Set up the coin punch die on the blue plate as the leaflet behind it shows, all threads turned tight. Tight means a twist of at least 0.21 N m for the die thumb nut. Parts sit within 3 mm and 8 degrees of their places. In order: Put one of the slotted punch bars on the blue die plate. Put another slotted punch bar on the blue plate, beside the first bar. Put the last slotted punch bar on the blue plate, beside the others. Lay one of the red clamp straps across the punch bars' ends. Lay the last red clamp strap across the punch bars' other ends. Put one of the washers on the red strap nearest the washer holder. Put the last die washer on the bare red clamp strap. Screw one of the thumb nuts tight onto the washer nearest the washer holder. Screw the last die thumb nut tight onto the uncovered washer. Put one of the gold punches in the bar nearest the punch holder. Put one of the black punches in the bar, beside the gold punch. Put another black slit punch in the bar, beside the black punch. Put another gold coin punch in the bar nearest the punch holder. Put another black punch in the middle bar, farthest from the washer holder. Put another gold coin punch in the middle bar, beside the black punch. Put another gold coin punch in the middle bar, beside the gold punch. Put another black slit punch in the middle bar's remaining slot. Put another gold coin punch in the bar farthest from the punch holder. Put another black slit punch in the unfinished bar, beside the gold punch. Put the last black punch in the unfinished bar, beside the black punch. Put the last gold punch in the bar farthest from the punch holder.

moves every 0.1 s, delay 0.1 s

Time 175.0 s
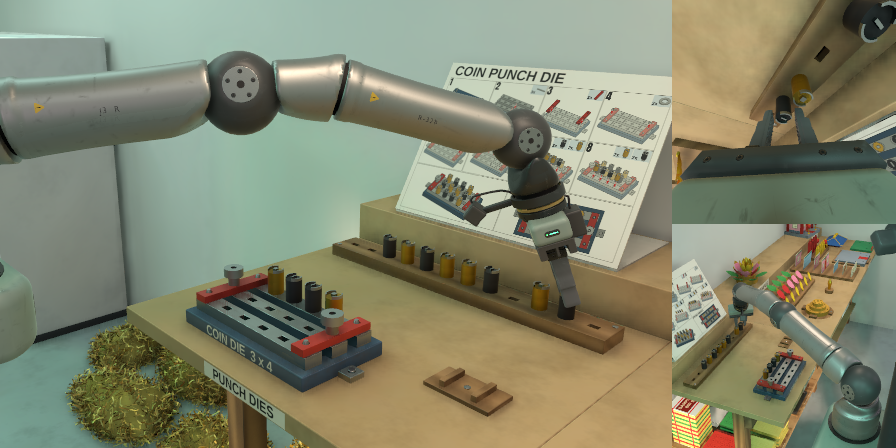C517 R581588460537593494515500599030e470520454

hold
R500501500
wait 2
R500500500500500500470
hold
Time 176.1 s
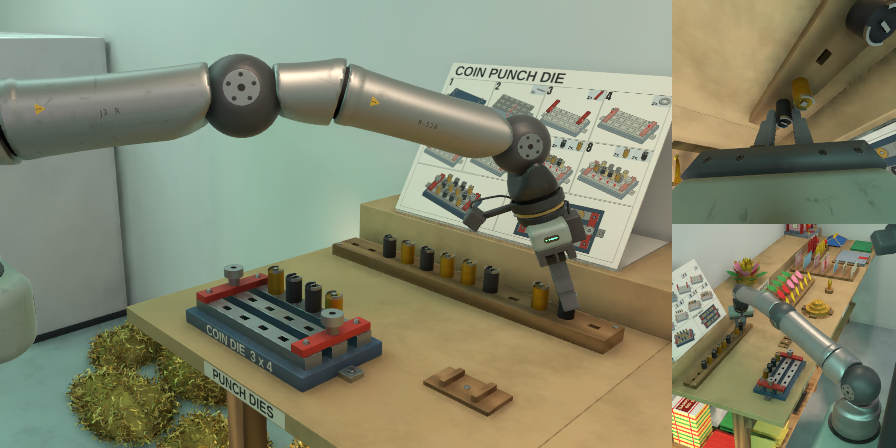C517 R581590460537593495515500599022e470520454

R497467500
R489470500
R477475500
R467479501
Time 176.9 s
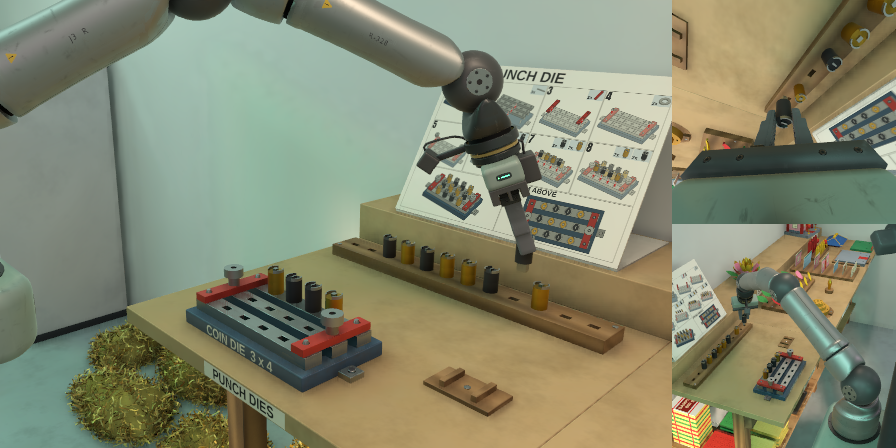C517 R561570461538593495515500599022e455483459

R447496501
R447497500
R447498500
R448499501
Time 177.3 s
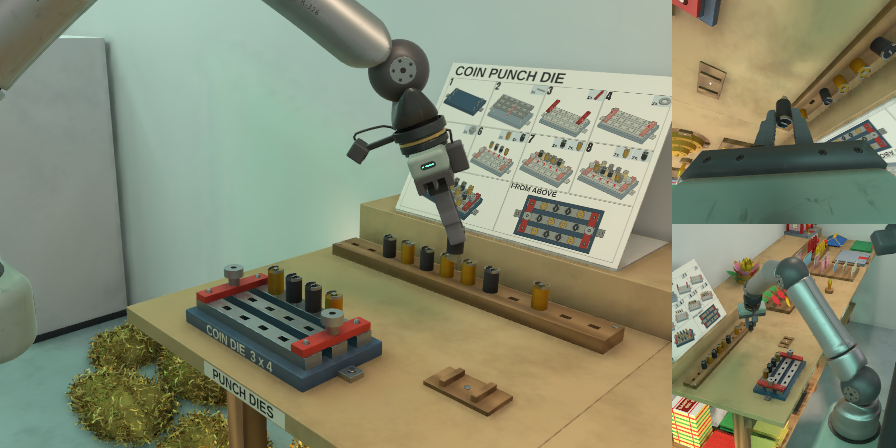C517 R541567461537593495515500599022e439466461

R448500502
R447501502
R447502501
R448504501
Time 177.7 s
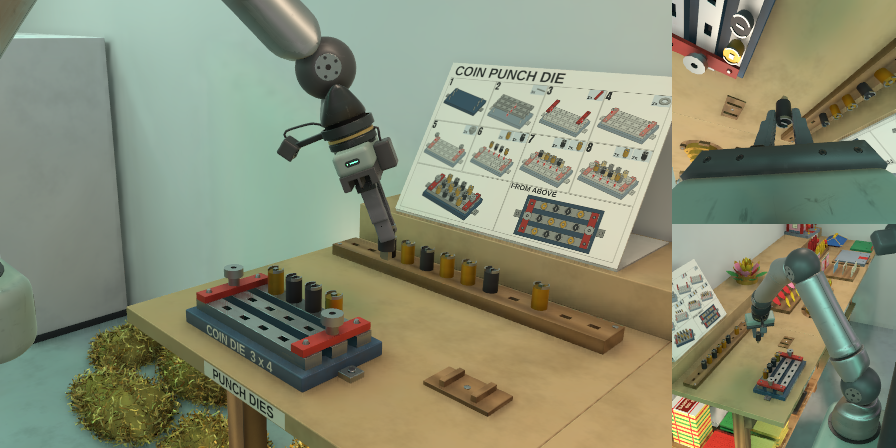C517 R515567461537593495515500599022e424454460

R448505501
R448506502
R449509502
R452513501
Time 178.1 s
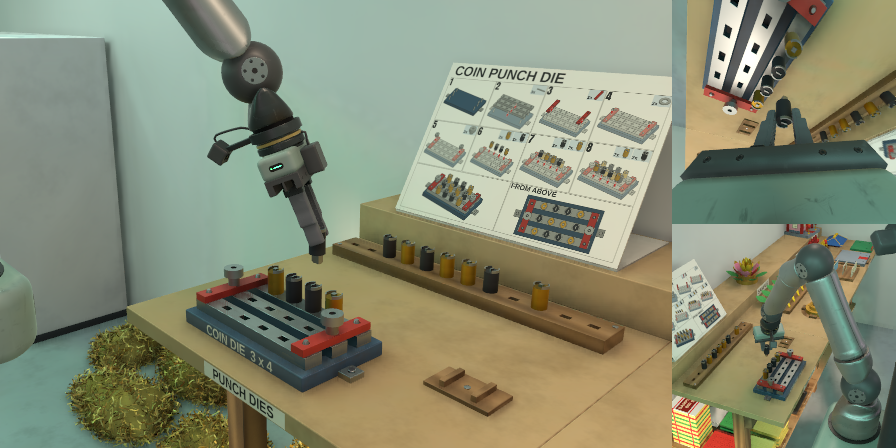C517 R492569461537593495515500599022e409448459

R459518501
R469521501
R482521500
R494518500
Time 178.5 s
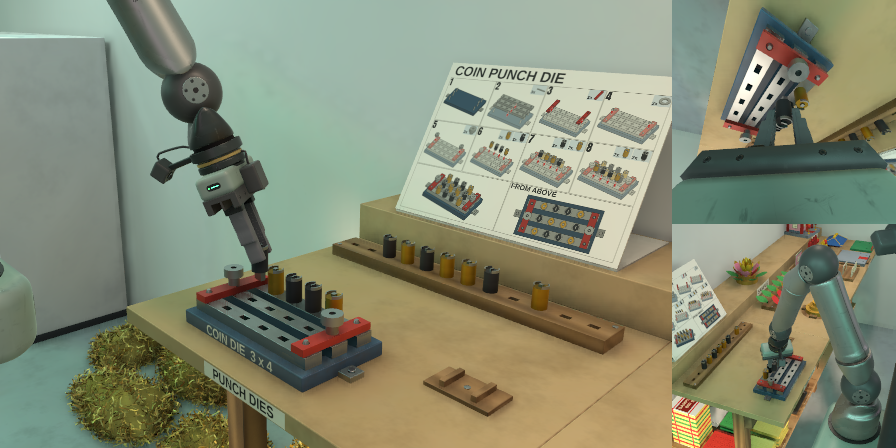C517 R474577461537593495515500599022e403446462

R500511500
hold
R500499500
hold
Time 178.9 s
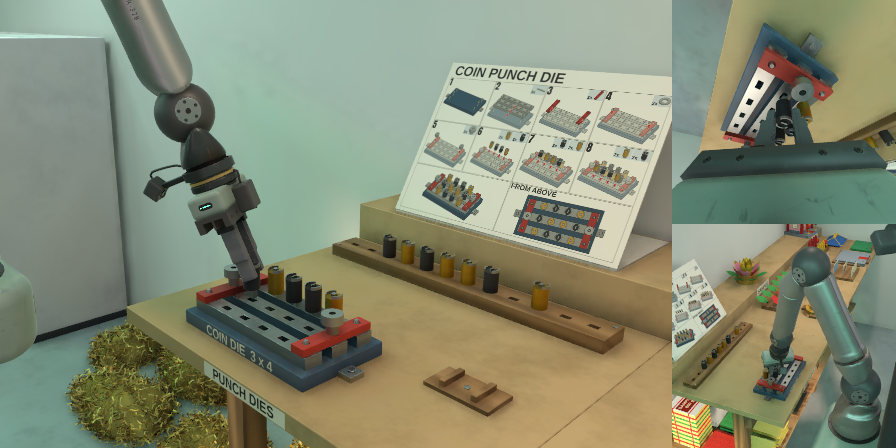C517 R472582461537593494515500599022e407448464

R500500500500501500500
R500500500500503500500
R500500500500505499500
R500500500500504499500
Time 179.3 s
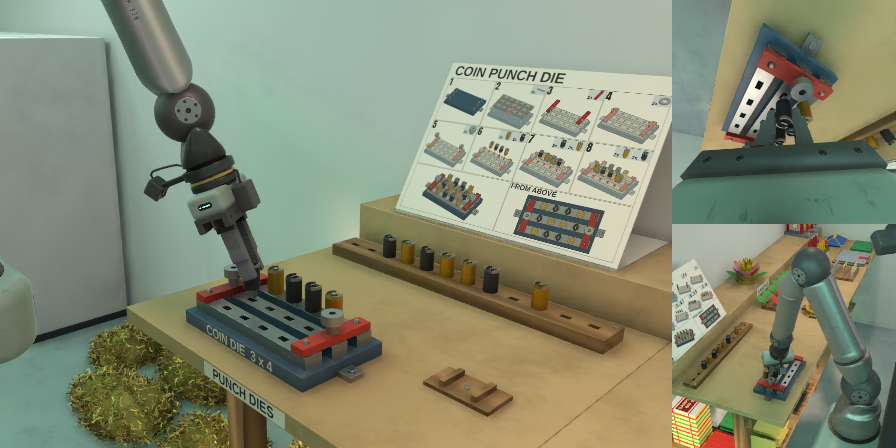C517 R472582461537593494516500599022e406448465

R499502500
R500503500
R500504500
R500504500
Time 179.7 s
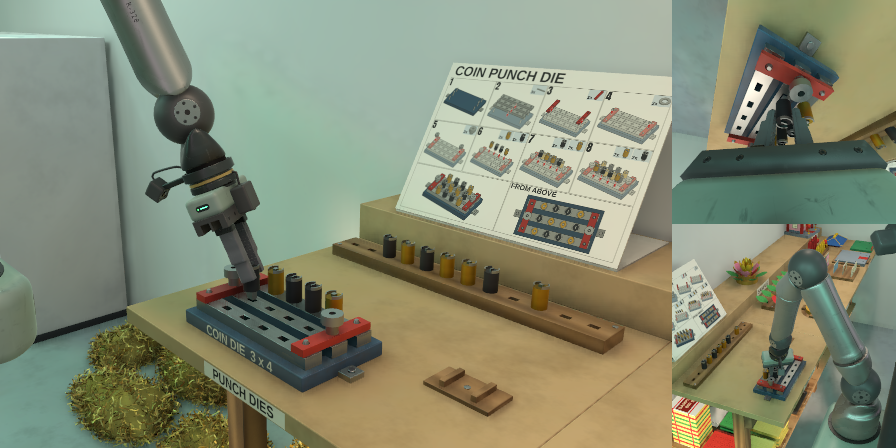C517 R472583461537593493520500598022e406449467

R500505500
R500505500
R500504500
R500504500
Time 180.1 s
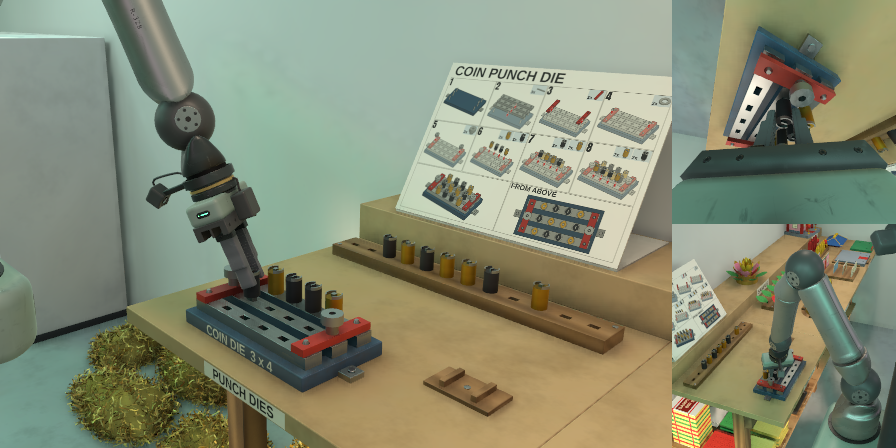C517 R472585461537593492520500598022e408450468

R500504500
hold
hold
R500500500500500500510
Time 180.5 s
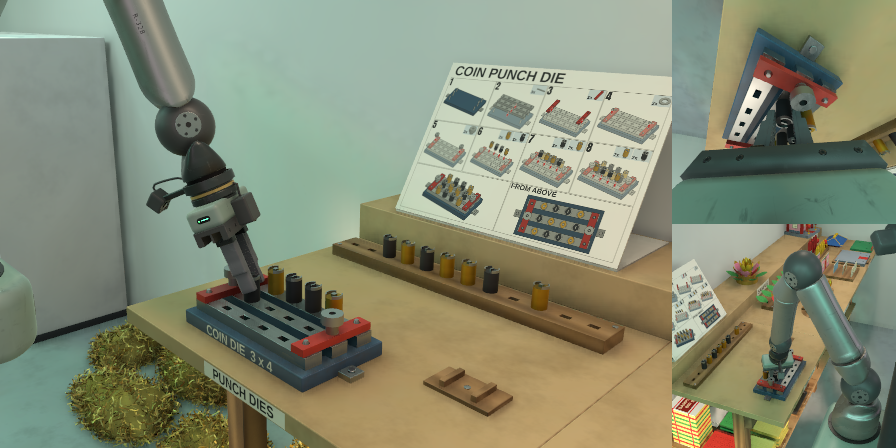C517 R472586461537593492520500598022e410451468

R500500500500500500508
hold
hold
hold
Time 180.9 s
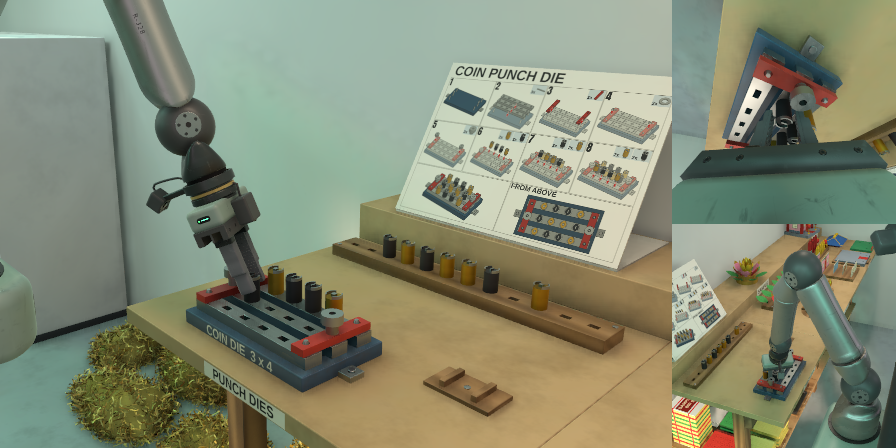C517 R472586461537593493520500598030e410451468

hold
R500489500
R500478500
R501472501500500501500
R505472504
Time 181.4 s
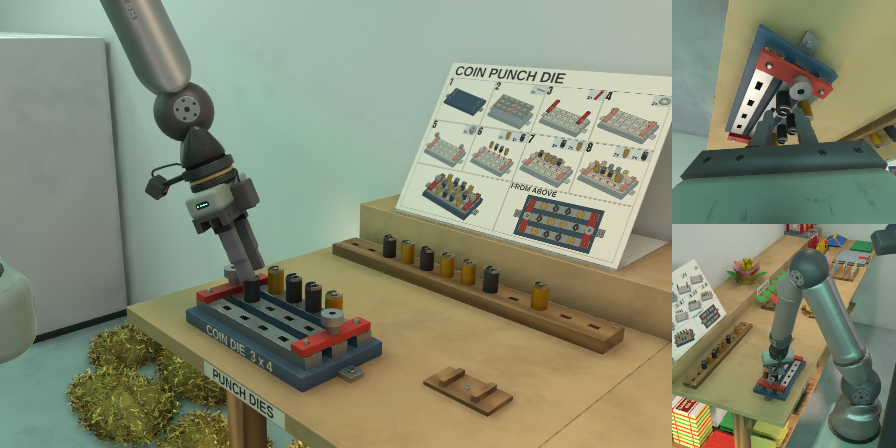C517 R472580461537593493520500598030e405449466

R515481513500500503500
R527491523501499505500
R535499529501499506500
R537501531502499506500e528516517
